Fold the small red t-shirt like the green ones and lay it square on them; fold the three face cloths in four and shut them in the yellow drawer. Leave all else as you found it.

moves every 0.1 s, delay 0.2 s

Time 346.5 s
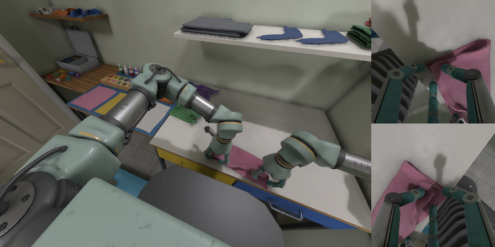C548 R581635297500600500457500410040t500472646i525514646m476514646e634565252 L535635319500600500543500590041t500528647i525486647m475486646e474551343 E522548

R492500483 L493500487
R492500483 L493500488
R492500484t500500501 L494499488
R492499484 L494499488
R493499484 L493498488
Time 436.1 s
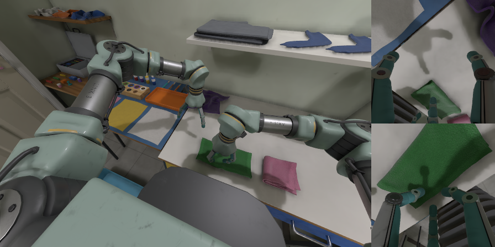C548 R535626316500600499495499400040t500472647i524514647m476514646e601561291 L509616370500600500547500588142t500582647i571459646m429459647e447536345 E522548

R484502520501494500500 L471495506500496500500
R484502520500494500500 L471495506500496500500
R484502521500494500500 L471494506500497501500
R484503520500494500500 L471494506500497501500
R486503518501494500500 L474494505500497500500
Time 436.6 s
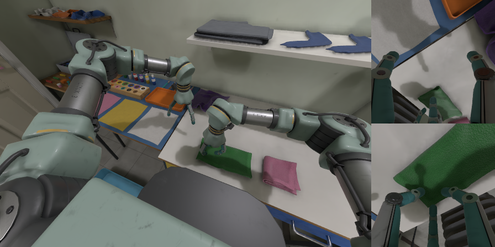C548 R528627326500600500505500400040t500472647i524514647m476514646e592560296 L496614373501600500542500591142t500582647i571459646m429459647e436535343 E522548

R488502515501495501500 L478496504500497500500
R491501511501496501500 L484496503
R494500507 L489497502
R497499503500499500500
hold
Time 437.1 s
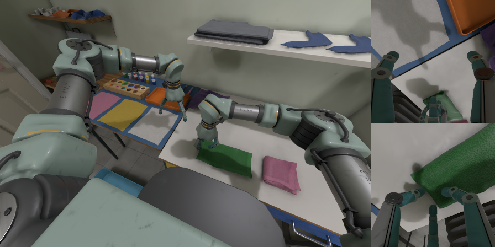C548 R522629333500600500513500401040t500472647i524514647m476514646e584561300 L485612376500600500538500593142t500582647i571459646m429459647e427534341 E522548

L500498499
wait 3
L501498498
R502499498 L502498498
hold
R502499498
hold
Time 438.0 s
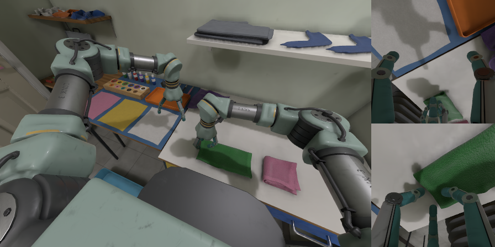C548 R521629334500600500513500401040t500472647i524514647m476514646e582560300 L484612376500600500538500593142t500582647i571459646m429459647e426534341 E522548

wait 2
R501501498
R501504498
R501508498
R501510498
R501512498
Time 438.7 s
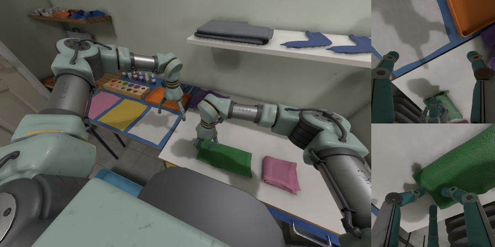C548 R522630334500600500513500401040t500472647i524514647m476514646e583561300 L484612376500600500538500592142t500582647i571459646m429459647e426534341 E522548

R501512498
R501511498
R501509498
R501506498
R501504499
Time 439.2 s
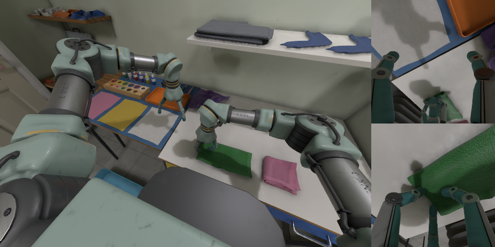C548 R522635333500600500513500401040t500472647i524514647m476514646e583565299 L484612376500600500538500592142t500582647i571459646m429459647e426534341 E522548

hold
hold
Rm500500501
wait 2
R501501498t500505500i496497500m504497500
hold
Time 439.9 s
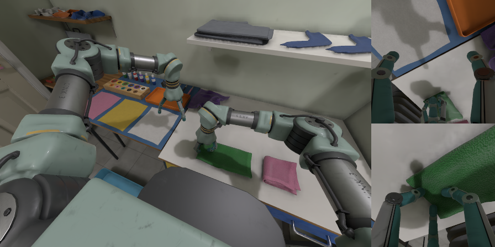C548 R522637334500600500513500401039t500472647i524514646m476514647e583566299 L484612376500600500538500592142t500582647i571459646m429459647e426534341 E522548

Rt500505500m505497500
Rt500505500i496498500m505497500
Rt500505500i496498500
Rt500505500i496498500m505497500
Rt500505500i496497500m505497500
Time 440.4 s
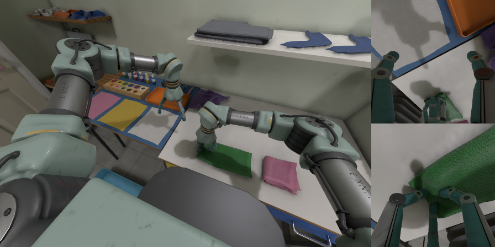C548 R522637334500600500513500401028t500479647i520511647m481511647e583566299 L484612376500600500538500592142t500582647i571459646m429459647e426534341 E522548

Rt500505500i496497500m505497500
Rt500505500i495497500m505497500
Rt500506500i495497500m505497500
Rt500506499i494497499m506497499
Rt500507499i496498499m502499499
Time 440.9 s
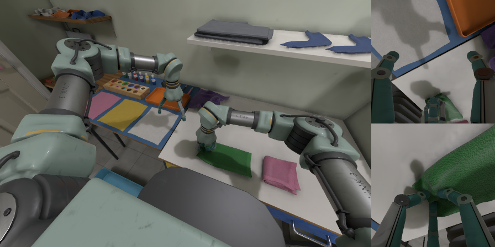C548 R522637334500600500513500401019t500484647i517510648m485509648e583566300 L484612376500600500538500592142t500582647i571459646m429459647e426534341 E522548

Rt500507499i498499498
Rt500502499i496498498m504498498
Rt500509495i486492493m515492493
Rt500516490i477486486m524486485
Rt500521487i471483480m530483479
hold
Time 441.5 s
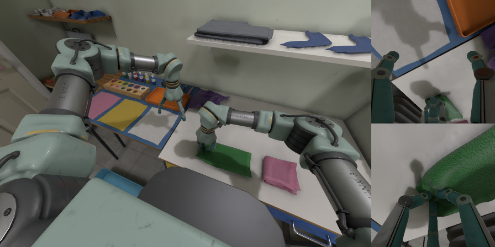C548 R522637334500600500513500401013t500489647i515509647m486508647e583566299 L484612376500600500538500593142t500582647i571459646m429459647e426534341 E522548

Ri477486484
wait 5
R502498498
R503494497
R506488497
R507484496
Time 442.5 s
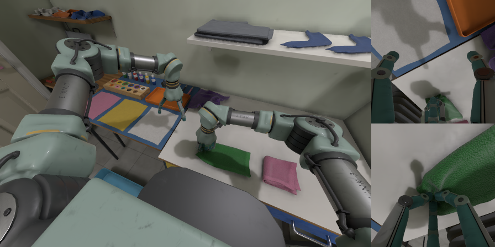C548 R522637333500600500513500401006t500491645i509506644m489507647e583566299 L484612376500600500538500592142t500582647i571459646m429459647e426534341 E522548

R509482495
R511484494
R513485493
R514486493
R513488494
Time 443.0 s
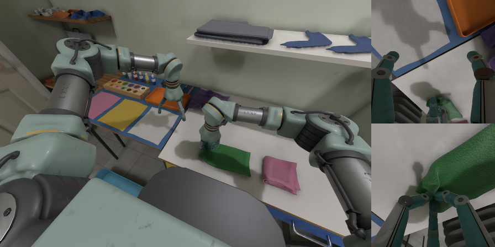C548 R526631332500600500513500401005t500491645i509506644m489507647e587562298 L484612376500600500538500592142t500582647i571459646m429459647e426534341 E522548

R512490494
R509492495
R506494496
R503496498
hold
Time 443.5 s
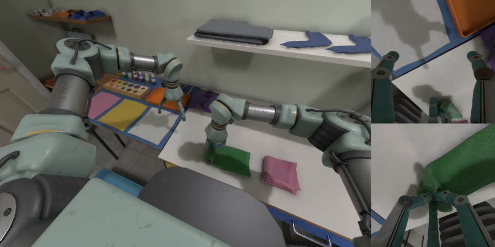C548 R531626330500600500513500401005t500491645i509506644m489507647e592558296 L484612376500600500538500592142t500582647i571459646m429459647e426534341 E522548

hold
hold
R504498497501499502500
R508497495502499504500
R514496493503500506500
R517495492503500508500 L501498498
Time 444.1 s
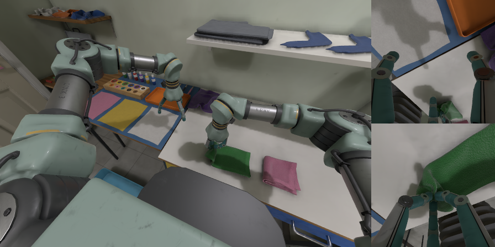C548 R532626329500600500514500401005t500491645i509506644m489507647e593558296 L484612376500600500538500593142t500582647i571459646m429459647e426534341 E522548

R519494491504500509500
R519494491504500509500
R518496491504500509500
R518497492504500510500
R519499491504500511500
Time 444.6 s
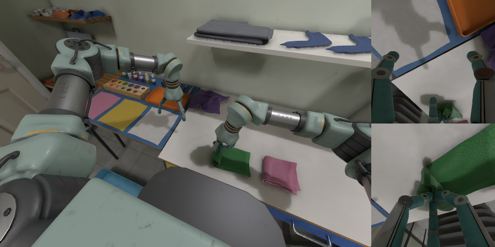C548 R539624327488599505514507401005t500491645i509506644m489507647e606560287 L484612376500600500538500592142t500582647i571459646m429459647e426534341 E522548

R520500491504500511500
R520502491504500511500
R519503491505500512500
R518504491505500512500
R518505491505500512500
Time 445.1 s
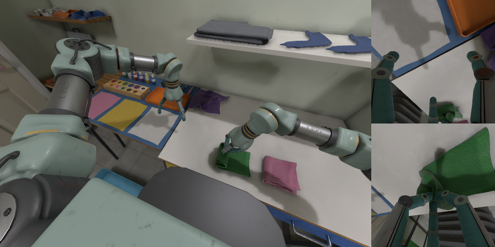C548 R547624323472595511512515402005t500491645i509506644m490506647e619566274 L484612376500600500538500592142t500582647i571459646m429459647e426534341 E522548

R517507492505500511500
R516508492504500511500
R514508493504500510500
R512508494504500508500
R509506496503500506500
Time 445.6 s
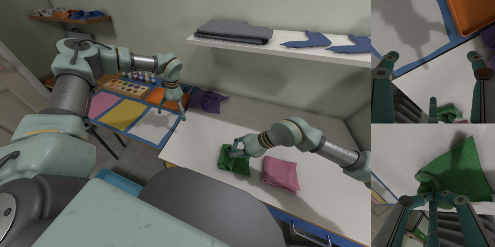C548 R554627320455587518508524403005t500491645i509505644m490506647e629574258 L484612376500600500538500592142t500582647i571459646m429459647e426534341 E522548

R506504497502500504500
R503501498
hold
hold
hold
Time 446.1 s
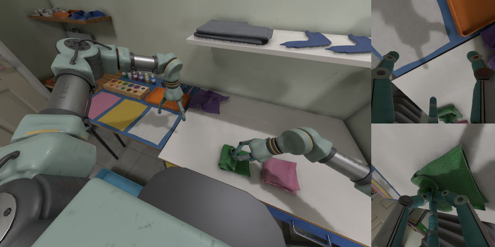C548 R558629319447582522505529404005t500491645i509505644m490506647e631578250 L484612376500600500538500592142t500582647i571459646m429459647e426534341 E522548

hold
hold
R498499499
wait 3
R502500498
R504501497
R507503496
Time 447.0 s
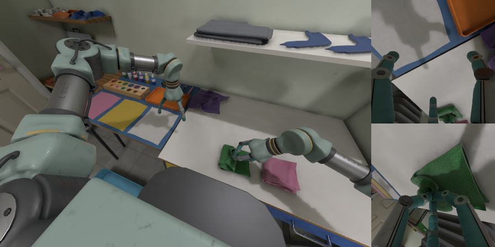C548 R558629319447582522505529404005t500491645i509505644m490506647e631578250 L484612376500600500538500592142t500582647i571459646m429459647e426534341 E522548

R508503496
R508503496
R507503496
R506502497
R504501498
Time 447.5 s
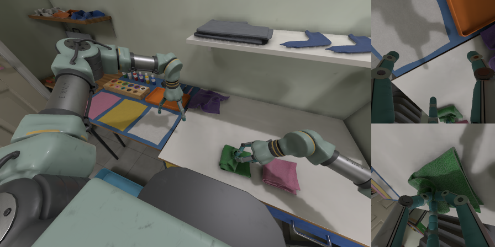C548 R560631318447582522505529404005t500491645i509505644m490506647e632579247 L484612376500600500538500592142t500582647i571459646m429459647e426534341 E522548

R502500498
hold
hold
R500499499
hold
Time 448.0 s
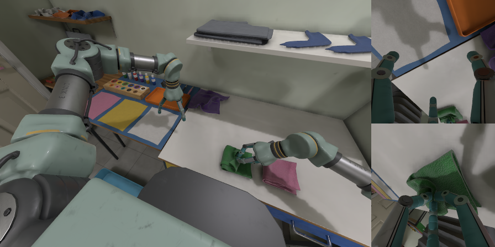C548 R562632317447582522505529404005t500491645i509505644m490506647e633579246 L484612376500600500538500592142t500582647i571459646m429459647e426534341 E522548

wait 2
R501498498t500515490i481489487m522487483
R503497498t500501496i494497495m508495492
R505497497t500485500i511506501m491505499
R505497497t500480501i516510502m485509500
R505497497t500479502i517511503m482511502
R504497497t500488501i511507502m488507501
R504496497t500497501i504503501m496503501
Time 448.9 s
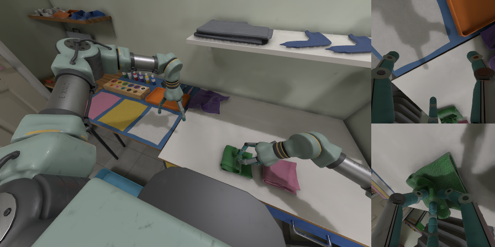C548 R564631316447582522505529404029t500476646i519511645m481511645e634578245 L484612376500600500538500592142t500582647i571459646m429459647e426534341 E522548

R504497497
R503497498t500504499i495497499m505497499
Rt500510497i487492496m513493496
Rt500511496i486491494m514492494
Rt500506498i492495497m508495497
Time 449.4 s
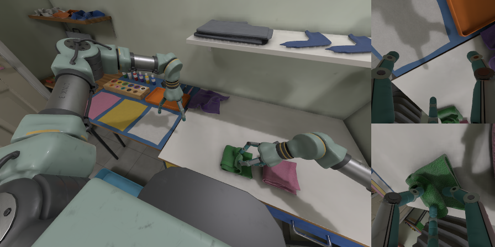C548 R566631316447582522505529404041t500471646i524514646m476514646e634577243 L484612376500600500538500592142t500582647i571459646m429459647e426534341 E522548

Rt500501500i498499500m501499500
Rt500498502i503502503m497502503
Rt500497502i504503503m496503503 L500499498
R500498499 L502499494
R501497499t500499501 L504499488
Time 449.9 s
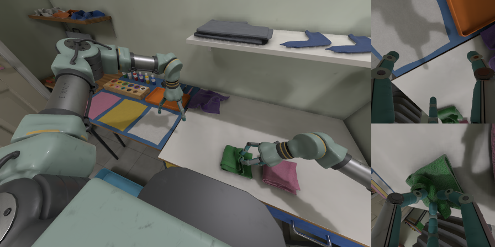C548 R566630316447582522505529404023t500478645i516509644m484509644e634577243 L484612376500600500538500592142t500582647i571459646m429459647e426534341 E522548

R502496498i502501501m498501501 L507500482
R503495497 L509500477
R503495497 L510501474
R504494498 L510501473500499500500e504496500
R503494498 L510501473e506498501
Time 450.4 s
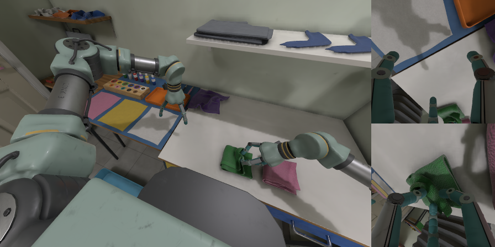C548 R567629315447582522505529404029t500476646i519511646m481511646e635577242 L487613370500600500538500593142t500582647i571459646m429459647e425534341 E522548

R503494498t500499500 L510501473e506498501
R503495497 L510501474
R504495497t500496501i505503501m495502501 L510501474
R504495497t500494501i507504501m493504501 L510501474
R503494498 L510501473
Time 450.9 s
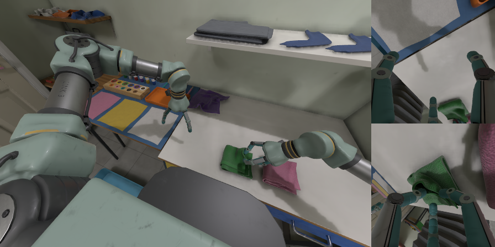C548 R569627315447582522505529404030t500475646i519511646m481512646e636575241 L492613358500600500537500593142t500582647i571459646m429459647e427532341 E522548

R502494498500499500500t500497500m496502500 L511501474
R502493499500498498500 L511501474
R502493500500497496500 L512501474
R501492500500496494500 L512501475
R500491500500495492500 L512501475
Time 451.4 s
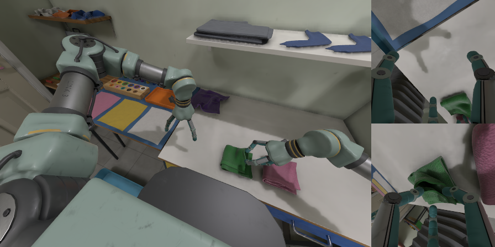C548 R571625314448583521507529404044t500470647i526515647m474515647e636574240 L497614347500600500537500593142t500582647i571459646m429459647e430533342 E522548

R501491500500494492500 L512501475
R501491501500494492500 L513501475
R501491501500494492500 L513501475
R500490501500494492500 L513501475
R500491500500494492500 L512501475
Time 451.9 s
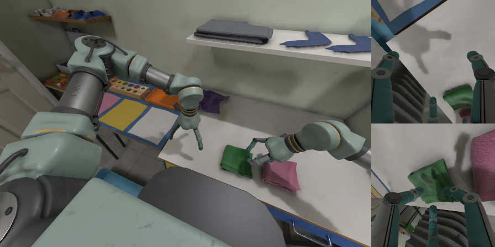C548 R572622314456588517518527406044t500470647i526515647m474515647e636569245 L503615336500600500537500593142t500582647i571459646m429459647e436533343 E522548

R500491500500494492500 L512501475
R500491500500494492500 L512501475
R499491500500495492500 L511501477
R500493500500496493500 L510500481
R499494500500497495500 L507500486
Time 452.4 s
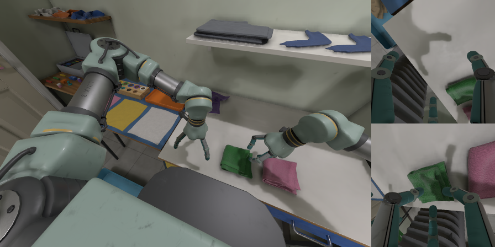C548 R572618315466593513530524408044t500470647i526515647m474515647e635564250 L509616324500600500537500593142t500582647i571459646m429459647e445535345 E522548

R499496500500497497500 L505500490
L502500494
hold
hold
hold
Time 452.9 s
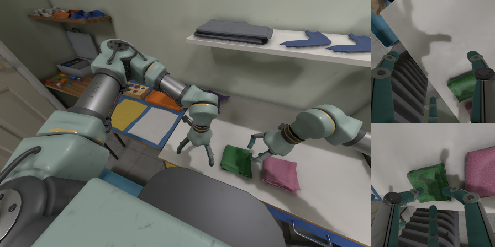C548 R572617315471595512536522409044t500470647i526515647m474515647e634560254 L512617319500600500537500593142t500582647i571459646m429459647e451536345 E522548

hold
hold
L498499500
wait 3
R499500499500497499500t500496500i503502500m497502500
R499502499501493498500t500488500i511506500m489506500
R498504498501488496500t500487500i512507500m488507500
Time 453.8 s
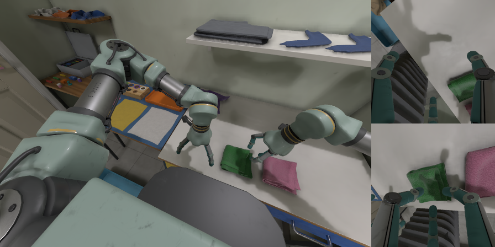C548 R572617315471595512536522409044t500470647i526515647m474515647e634561254 L512617319500600500537500593142t500582647i571459646m429459647e450536345 E522548

R498506498502485495500
R498507498502483495500
R498507498503482495500
R498507498503482495500 L499499499
R498507497503482495500
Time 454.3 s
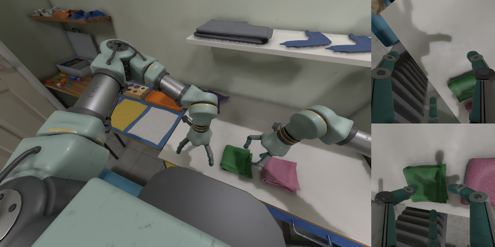C548 R572620314475596508555521419071t500457647i538522647m462522647e633560256 L512617320500600500537500593142t500582647i571459646m429459647e450536345 E522548

R498508497502482495500
R498508497502482495500
R498507498502483494500
R498507498503483494500
R498507498503483495500
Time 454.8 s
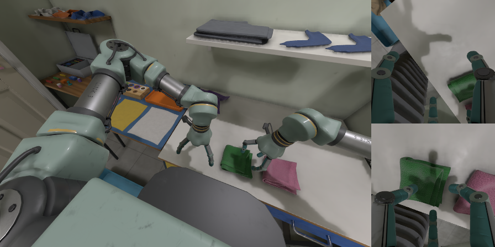C548 R572624313481598506577519440072t500456647i538522647m462522647e631559259 L512617319500600500537500593142t500582647i571459646m429459647e450536345 E522548

R498508497502483495500
R499510498501487496500
R499512498501492498500
R499514499
R499515499
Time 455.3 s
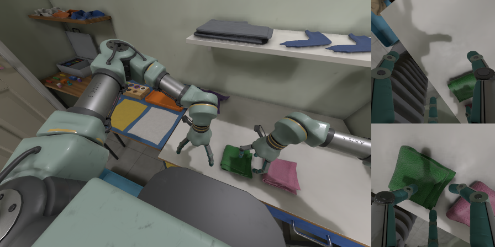C548 R571628313487599505591514461072t500456647i538522647m462522647e629558262 L512617319500600500537500593142t500582647i571459646m429459647e450536345 E522548

R499514499
R499512499
R499509499
R499506500
hold
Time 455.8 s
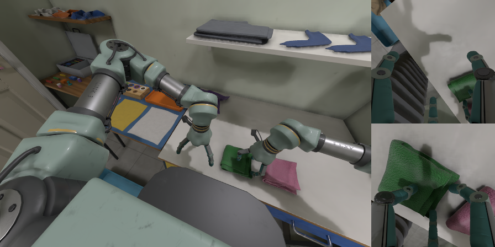C548 R571635313487599505592514462072t500456647i538522647m462522647e629562262 L512617319500600500537500593142t500582647i571459646m429459647e450536345 E522548

hold
Rt500499500
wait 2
Rt500513501
hold
Rt500513500m501500500
Rt500511499
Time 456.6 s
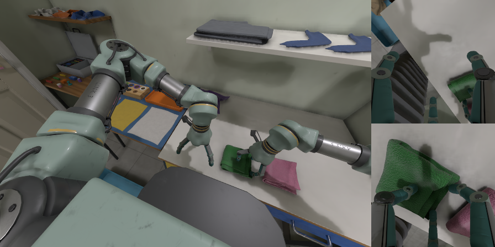C548 R571636313487599505592514462071t500458647i538522647m461522646e629563262 L512617320500600500537500593142t500582647i571459646m429459647e451536345 E522548

hold
hold
hold
Ri501499500
hold
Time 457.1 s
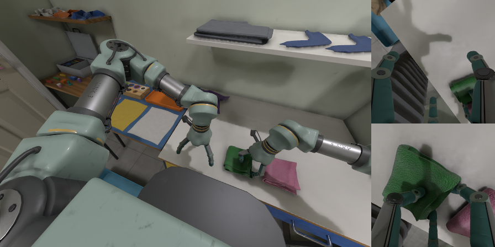C548 R571636313487599505592514462061t500473647i538522647m462522646e629563262 L512617320500600500537500593142t500582647i571459646m429459647e451536345 E522548

hold
R500497498 L498499501
R500492498 L495499504
R500486499 L493499507
R499482500 L491499509
R496481501 L490498509
R493484501500499499500 L490498508
R488489504 L491498508
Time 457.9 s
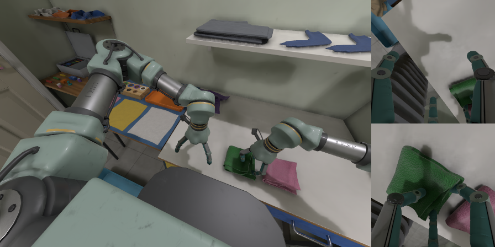C548 R571632313487599505592514462059t500475647i538521647m462522646e629561262 L510617322500600500537500593142t500582647i571459646m429459647e447536345 E522548

R484494505 L492498507
R481497507 L491498507
R480497507 L491498506
R481497507 L491498506
R481497506 L492497506
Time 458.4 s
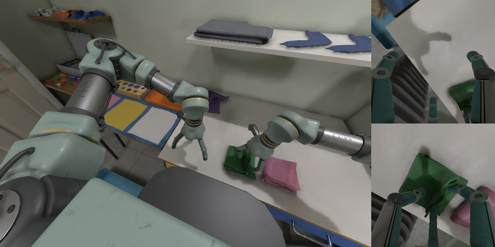C548 R566628315487599505592514463059t500475647i538521647m462522646e626558267 L506616326500600500537500593142t500582647i571459646m429459647e442535344 E522548

R481497507 L492497507
R481497507 L492498506e493496498
R483497506 L492498506
R485498505 L494498504
R489498503 L495498503
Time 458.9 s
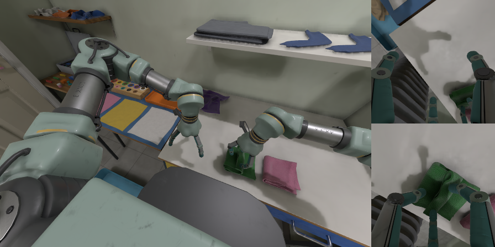C548 R558627318487599505592514463059t500475647i538521647m462522646e621559274 L502616329500600500537500593142t500582647i571459646m429459647e438534344 E522548

R492498502 L497498502
hold
hold
hold
hold
